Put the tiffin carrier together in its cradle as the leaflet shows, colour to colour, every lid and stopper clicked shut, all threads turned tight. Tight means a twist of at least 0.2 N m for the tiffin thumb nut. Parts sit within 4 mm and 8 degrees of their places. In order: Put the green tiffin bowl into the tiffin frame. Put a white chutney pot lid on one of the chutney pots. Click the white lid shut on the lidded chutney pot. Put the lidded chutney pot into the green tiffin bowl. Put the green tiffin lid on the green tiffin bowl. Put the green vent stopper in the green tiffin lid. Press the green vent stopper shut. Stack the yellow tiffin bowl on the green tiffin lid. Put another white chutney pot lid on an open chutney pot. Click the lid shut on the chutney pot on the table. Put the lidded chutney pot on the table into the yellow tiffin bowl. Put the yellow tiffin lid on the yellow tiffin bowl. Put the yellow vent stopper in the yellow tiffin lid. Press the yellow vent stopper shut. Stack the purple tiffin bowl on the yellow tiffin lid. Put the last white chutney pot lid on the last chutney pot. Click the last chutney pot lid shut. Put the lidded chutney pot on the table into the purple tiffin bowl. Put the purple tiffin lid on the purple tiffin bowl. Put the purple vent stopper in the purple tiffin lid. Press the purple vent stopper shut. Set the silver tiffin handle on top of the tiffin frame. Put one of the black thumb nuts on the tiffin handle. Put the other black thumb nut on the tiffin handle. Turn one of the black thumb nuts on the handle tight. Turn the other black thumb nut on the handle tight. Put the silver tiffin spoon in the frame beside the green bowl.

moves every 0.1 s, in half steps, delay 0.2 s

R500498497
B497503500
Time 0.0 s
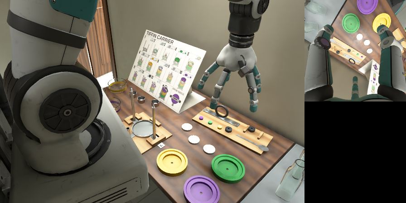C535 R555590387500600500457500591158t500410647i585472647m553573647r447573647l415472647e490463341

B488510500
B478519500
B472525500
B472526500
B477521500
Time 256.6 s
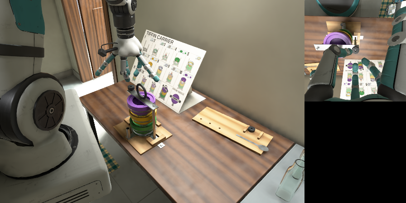C535 R476594433500600500527500596036t500474646i613463629m515521646r485521646l387464629e450470356

hold
R500498497
hold
hold
hold
hold
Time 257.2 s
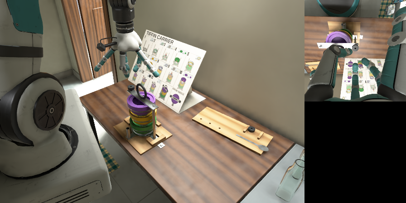C535 R476592433500600500527500596036t500474646i613463629m515521646r485521646l387464629e450469355

hold
R501500498
hold
R500500497
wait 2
R515492494500502500500
R536488491500506500500
R564498485500508500500
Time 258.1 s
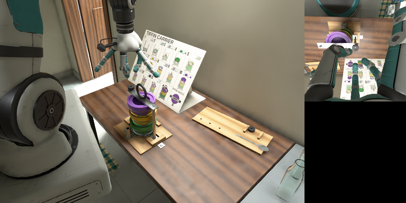C535 R477592433500600500527500596036t500474646i613463629m515521646r485521646l387464629e450469355

R585512481500510500500
R599524480500514500500
R603530478500518500500
R603532478500518500500
R603532478501518498500
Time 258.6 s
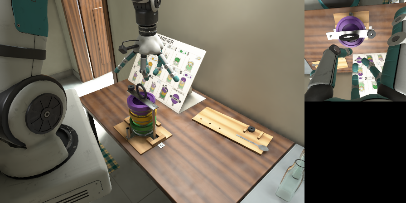C535 R500596428499600500538501592036t500474646i613463629m515521646r485521646l387464629e459472358

R603530478500520497500
R603530478500522497500
R603530478501524498500
R601532477501524498500
R601532477500522497500
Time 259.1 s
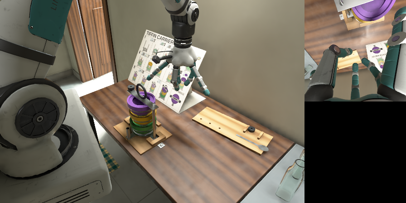C535 R528605423499600500556501583036t500474646i613463629m515521646r485521646l387464629e474480363

R603530478500522497500
R603530478500522500500
R601530477500522500500
R601530477501522498500
R601530477501520498500
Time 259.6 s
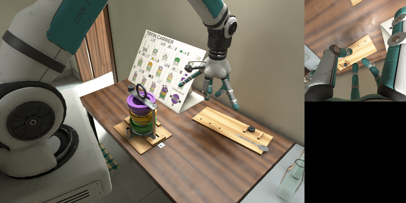C535 R557614417499600500572501569036t500474646i613463629m515521646r485521646l387464629e492493366

R602532480500518497500
R602532480500518497500
R597534479501516498500
R589536480501512498500
R565536483501508498500
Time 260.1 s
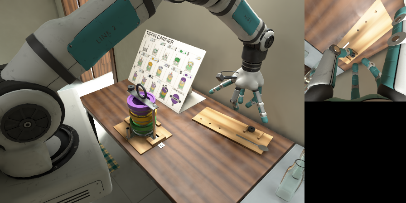C535 R585624412499600500583501556036t500474646i613463629m515521646r485521646l387464629e508513366

R539530490501506498500
R517516495
R504504498
hold
hold
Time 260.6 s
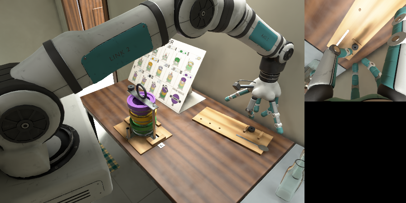C535 R595630410499600500586500552036t500474646i613463629m515521646r485521646l387464629e514525365

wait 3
R500516497
R498536496498500499500
R497560497
R498570499
R497564497
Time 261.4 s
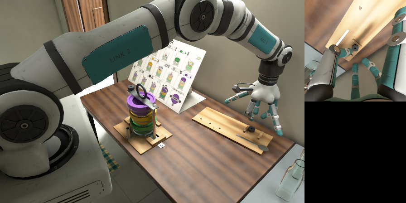C535 R595638410500600500585500552036t500474646i613463629m515521646r485521646l387464629e515529366

R498546496
R500522497
hold
hold
hold
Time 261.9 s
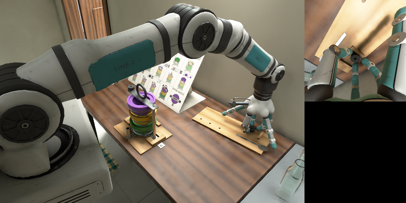C535 R595649410500600500586500552036t500474646i613463629m515521646r485521646l387464629e516537367

R498498499
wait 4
Rt500502500m498497500r502497500
Rt500506500m496495500r504494500
Rt500509500m494492500r506492500
Rt500506501m497495500r503496500
Rt500503499i498501502m498496498r502497498l501500501
Rt500505496i494502505m497495496r503495496l504501503
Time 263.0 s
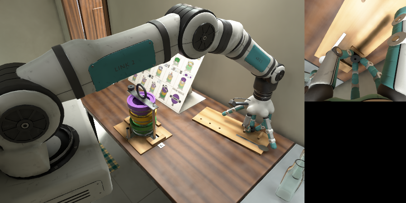C535 R595649410500600500586500552023t500480647i613463629m511517647r489516647l387464629e516537367

Rt500506495r504494496l507502506
R498498499t500508496i494502505m497494497r504494497
Ri494502505m497495498l506502505
Rt500507497i494502505l506502505
Ri494502504l506502505
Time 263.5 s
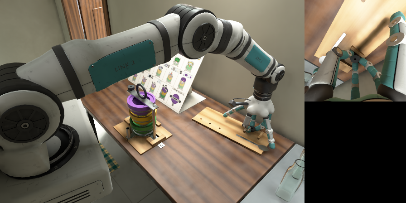C535 R595649410500600500586500552022t500481646i605466636m511516646r489515646l395466636e516537367

R498486499i494502504l506502504
R497468497i494502504l503501502
R485452496500502500500i493502504r503494497
R463446495500506500500i493502504l503501502
R439444496500508500500
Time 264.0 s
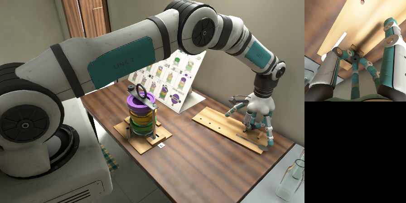C535 R593643410500600500586500551022t500481646i597469641m511516646r489515646l401468640e515531367

R420444494500510500500i495502502
R408446492500514500500
R403450493500516500500t500508496i497501501m496494497r504493496
R403452493500516503500t500509496r504492496
R405452492500518503500t500510495m495493496r505491496
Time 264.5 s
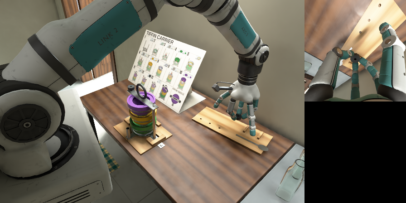C535 R569628409501600500592499540022t500481646i589471645m511516646r489515646l404469642e503505365

R405452492499520502500
R403454493499518502500
R404454494502518501500
R405452492502520501500
R405452492499520502500
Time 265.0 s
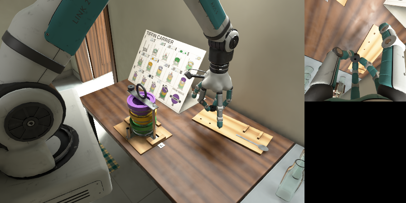C535 R543616408501600500597499523021t500481646i589471645m511515646r489515647l404469642e486486361

R405452492499518502500
R404452494500518503500
R403452493500518503500
R404454491499516502500
R405454492500514500500
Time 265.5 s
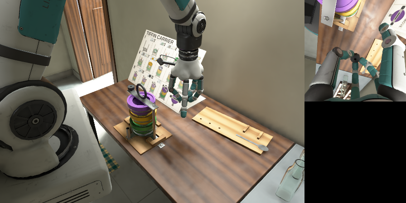C535 R517603406500600500600500506021t500481646i589471645m511515646r489515647l404469642e467473353

R413456493502512501500
R424462495500508503500
R447480495499506502500
R470506496
R487528497t500508496m496495497r504492496
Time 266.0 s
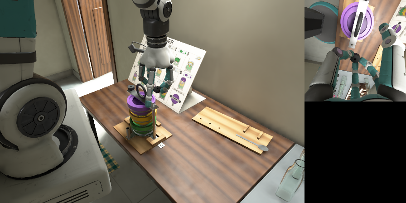C535 R498595405500600500600499497021t500481646i589471645m511515646r489515647l404469642e452466343

R496538499t500507497m497496498r503493497
R500532500
R500516497502500501500r503493496
hold
R500496497
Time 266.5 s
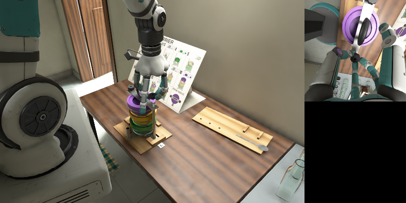C535 R497602406500600499600500497022t500481646i589471645m511516646r489515647l404469642e455468347

hold
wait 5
R501498496
hold
hold
hold
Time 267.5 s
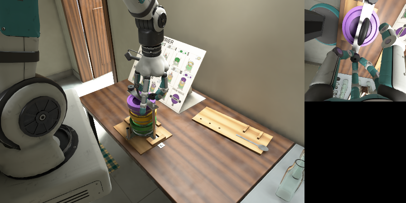C535 R497602405500600500600500497022t500481646i589471645m511516646r489515646l404469642e455467346

R501512496
R499526494
R499526494
R500518497
R500514497
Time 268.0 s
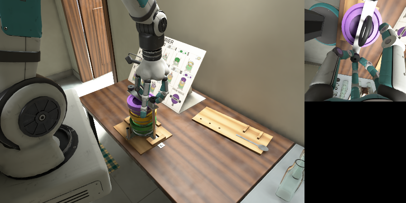C535 R497607405499600500600501497022t500481646i589471645m511516646r489515646l404469642e457469349

R500514497
hold
hold
Rt500509495m495496498
Rt500510494m495495497r504494496
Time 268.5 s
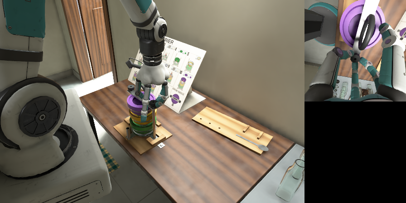C535 R497609405499600500600501497021t500481646i589471645m511515647r489514646l404469642e458469351

Rt500511494m494494497r505493496
hold
R500500497500506500500m494494496
R500500497500532500500
R500500497500558500500
R500500497500572500500
R501500496500568500500
R501500496500542500500
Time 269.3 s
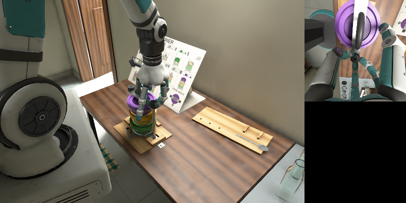C535 R497609405499600500592500461021t500481646i589471645m511515646r489514646l404469642e458469351

R500500497500516500500
hold
hold
Rt500508496m496496497r503494497
Rt500503499m498499499r501498499
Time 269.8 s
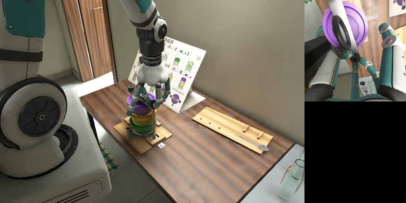C535 R497609405499600500583500444024t500479646i589471645m511516647r489516646l404469642e458469351

Rt500499500m500501500r500501500
hold
Rt500499500m500501500r499501500
Rm501501500r499501500
R500498497t500497500i502499499m502503500r498503500l499500499
Rt500494500i509497496m504505500r497505500l494498496
Rt500494500i513496493m503504500r497504500l490497493
Rt500497500i513496492l487496490
Ri513496491r499502500l489496491
Rt500501500i512496491
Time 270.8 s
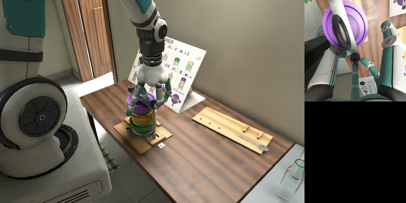C535 R497609405499600500583500444034t500473646i598468640m515520647r486520646l398467638e458469351

R500496497l495498496
R500482497i504499496
R500464497i502499498
R500444497i502499498l498500498
R500432497i503499497
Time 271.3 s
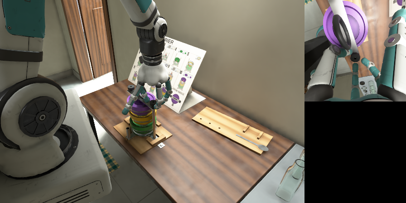C535 R497607405499600500583500444035t500474646i611464631m515521647r485521646l389464631e456468348

R498440499
R498456499i501500499l497499497
R498476499
R500490497i502499498
hold
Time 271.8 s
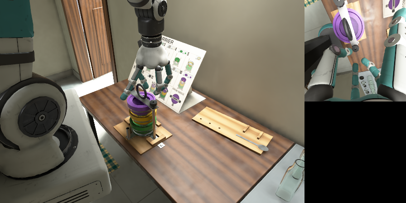C535 R497592405500600500583500444035t500474646i611464631m515521647r485521646l389464631e451466340

Rl498499498
Ri501500499
hold
Rt500499500r499500500l500500499
Rt500491503i497501502m506508503r494507503l504501503
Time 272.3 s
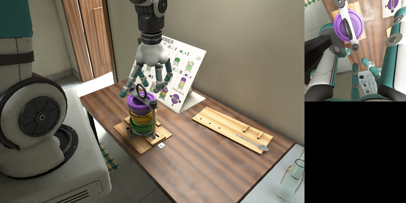C535 R497592405499600500583500444035t500474646i612464630m515521647r485521646l387463629e451466340

Rt500470507i489503509m518524506r482524507l512504510
Rt500453504i480506513m530541503r470541504l519506513
Rt500447497i479507512m532544497r468544497l520507511
Rt500462494m523532494r477532494l514505507
hold
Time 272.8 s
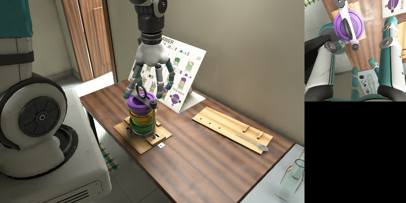C535 R497592405499600500583500444138t500422650i590471646m545562651r455562651l410471646e451466340

hold
hold
R500500497500458500500t500506500i498500500m500499500r500499500l502500500
R500500497500418500500t500510500i495502500m497496500r503496500l505501500
R500498500500402500500t500512500i492503500m495493500r505494500l508502500
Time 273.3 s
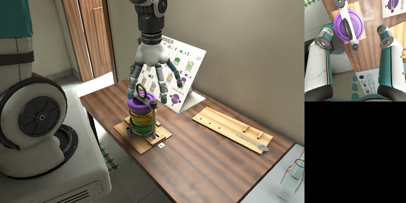C535 R497592405499600500593500463158t500413647i585472647m552572647r448572647l415473647e451466340

R500498500500402500500t500509499i491503499m494492499r506492499l510503499
R500498497500402500500t500507499i490503499m494492499r506492499l510503499
R500498497500402500500t500505500i490503500m494492500r506492500l510503500
R500498497500402500500t500504500i490503500m494491500r506492500l510503500
R498498499500402500500t500504500i489503500m493491500r506491500l510504500
